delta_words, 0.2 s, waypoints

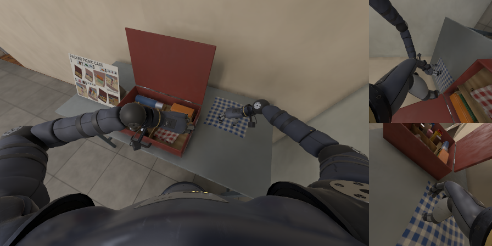R 265 655 406, 0 100 0, -92 0 39, 52, tips 15 13 124, 24 80 125, 6 80 125, -10 41 66, -21 39 60. L -10 455 276, 25 77 59, -92 0 39, 57, tips 15 -11 125, 23 -83 126, 7 -83 125, -10 -40 66, -21 -39 59. Base. Head -3 58. Camera 727, 0 85 53, 100 0 0

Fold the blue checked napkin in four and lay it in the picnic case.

R right 2 down 8 away 2 tipnear 1 cw 1 close 1t500500500i500500500m500500500r500500500l500500500 L right 0 close 1t500500500i500499500m500501500r500500500l500500500 E500499
